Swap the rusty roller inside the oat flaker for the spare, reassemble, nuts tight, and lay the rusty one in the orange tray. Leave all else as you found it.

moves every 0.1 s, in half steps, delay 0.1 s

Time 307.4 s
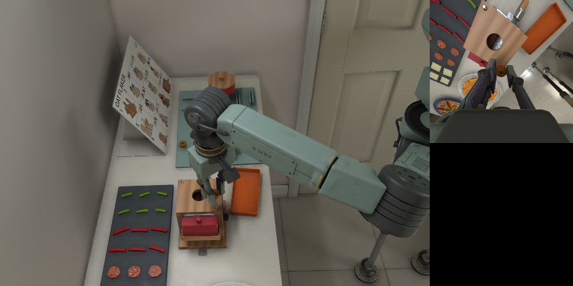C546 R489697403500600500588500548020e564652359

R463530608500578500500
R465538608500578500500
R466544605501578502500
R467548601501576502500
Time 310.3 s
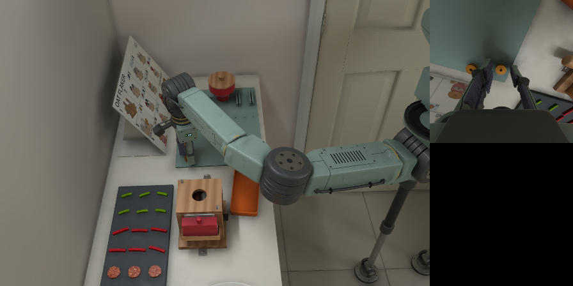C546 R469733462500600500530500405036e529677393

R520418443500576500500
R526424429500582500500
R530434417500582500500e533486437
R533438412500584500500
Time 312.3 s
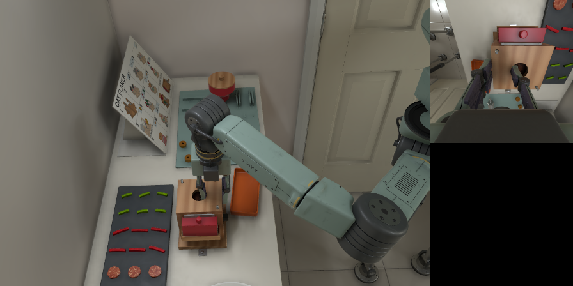C546 R490708406500600500400500500036e560667354

hold
hold
hold
hold
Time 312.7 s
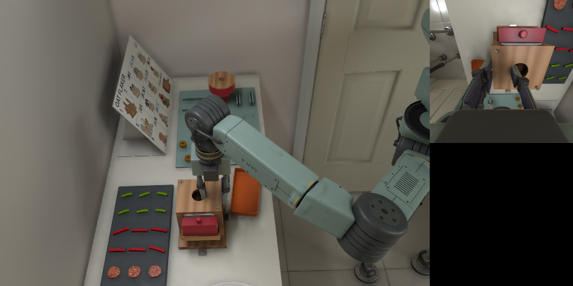C546 R490708406500600500400500500036e560667354

hold
R500464500
R499434504
R499436523
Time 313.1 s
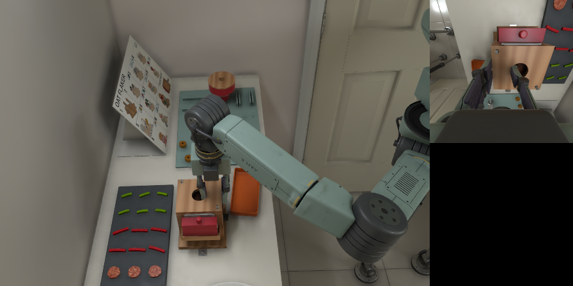C546 R489704406500600500400500500035e560664355

R499464549
R497492576
R498508599
R499518609
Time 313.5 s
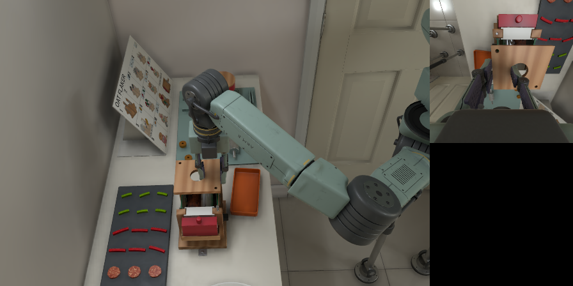C546 R489698418500600499400500500035e554661363

R498524612502498499500
R497528608
R497532608
R497534610
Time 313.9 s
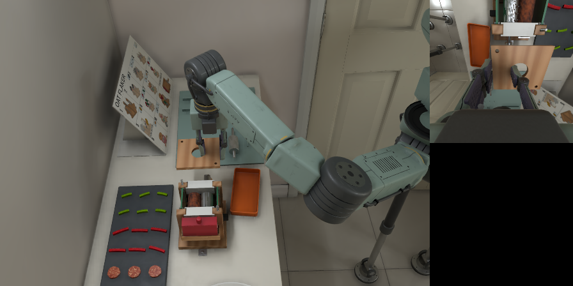C546 R489703440501600500400501499035e544661375

R498536606
R498538606
R497540604
R497544604501498502500
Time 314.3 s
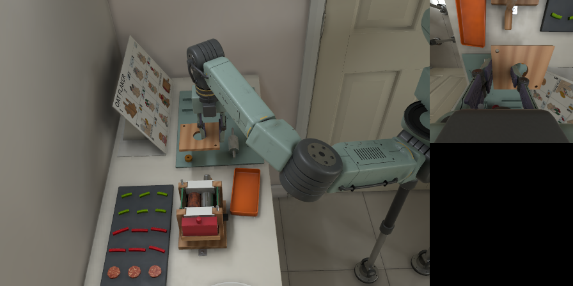C546 R488710462501600500400501499035e535663389

R499546601
R498550599
R497556595
R498564587
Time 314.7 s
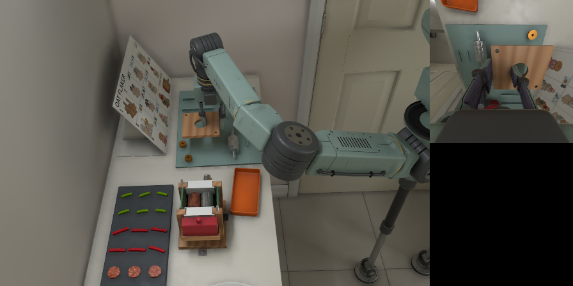C546 R488720483501600499400500498035e528668405

R498570574
R498564547
R498556521
R499536504
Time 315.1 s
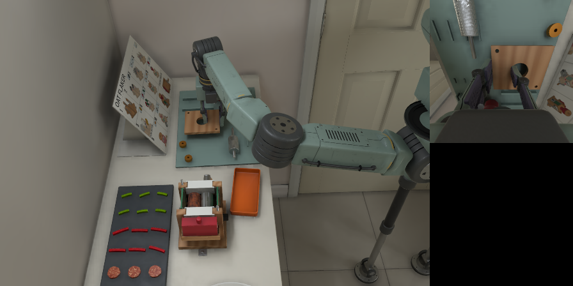C546 R487734496500600499400500498035e525674414

R500522500
R500508500
hold
hold
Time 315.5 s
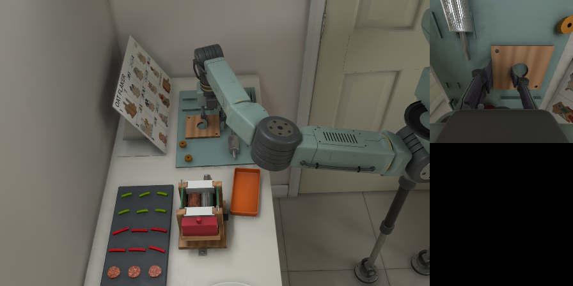C546 R487738496500600500400500498035e525676414

R499502498500500500514
hold
hold
hold
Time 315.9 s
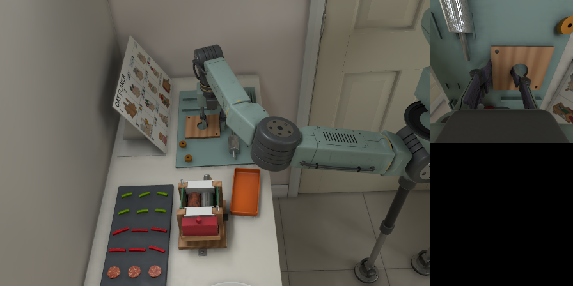C546 R487738496500600500400500498048e525676414

R500500500
hold
R500492500
R500480500
R499454492
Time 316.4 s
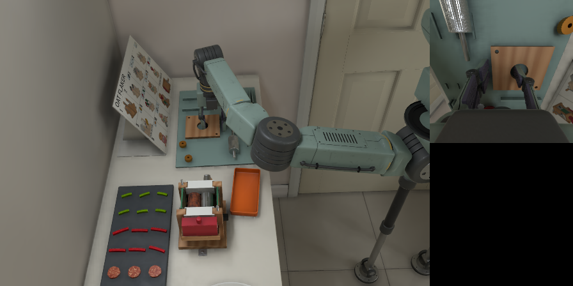C546 R487737496500600500400500498050e525675414

R498428475
R498414453
R497416430
R494426414
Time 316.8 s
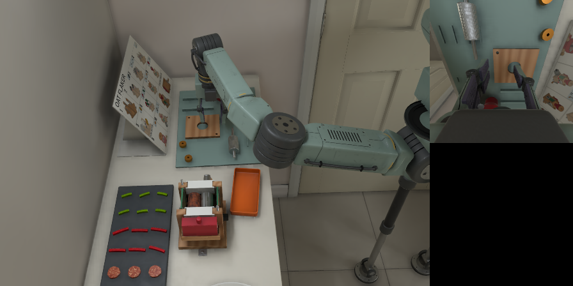C546 R487723490499600500400499498050e528667407

R494436401
R493446399499500498540
R494452395499500498540
R493456393500502500540
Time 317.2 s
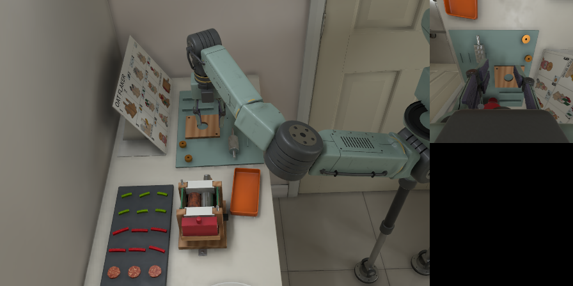C546 R486710470500600500400500498053e534662392

R493462391500502500539
R492466389
R492470389
R493474387
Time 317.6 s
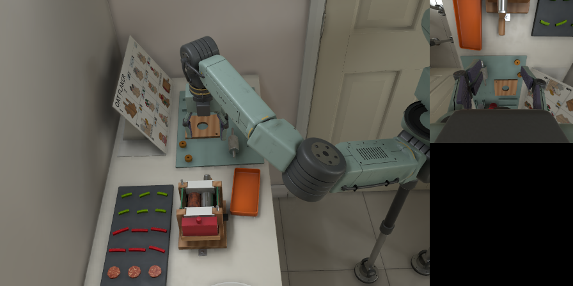C546 R484702447499600501400499499086e542660377

R493478387
R492482383
R493486385
R493492385
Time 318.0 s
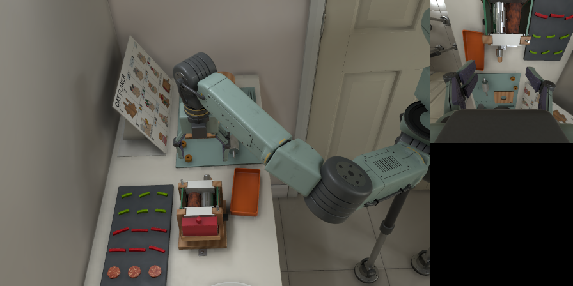C546 R483697424500600501400500499096e551661366

R492498383
R493510387
R492524389497502499500
R493542406
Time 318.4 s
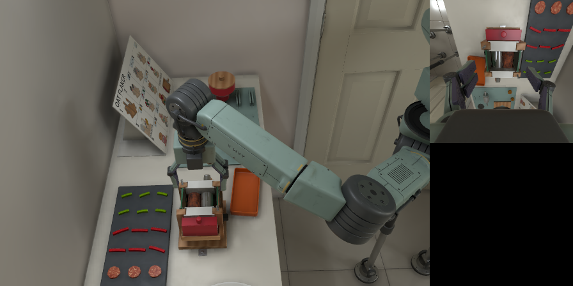C546 R482698400500600501400500499096e558664357

R496562434
R497570465
R498564488
R500548500
